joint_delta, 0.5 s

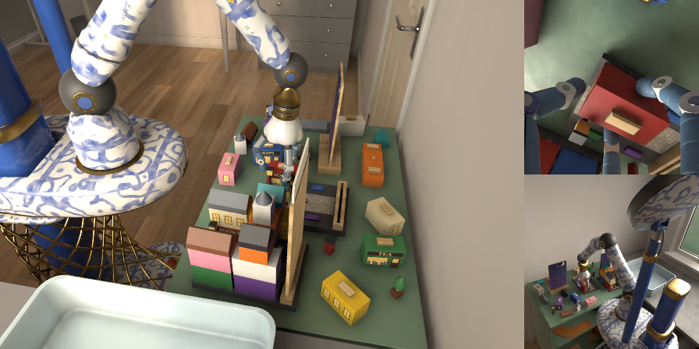R joints -17 32 -14 111 5 43 10, 470 20 68, -8 -7 -99, 98 -17 -7, 59, tips 0 -38 147, 32 18 147, -32 19 148. Torso joints 481. Base. Camera 490 -688 649, -7 76 -65, 100 7 -1

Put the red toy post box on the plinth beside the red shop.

R499488498498497513501490t500507500i494497500m506497499
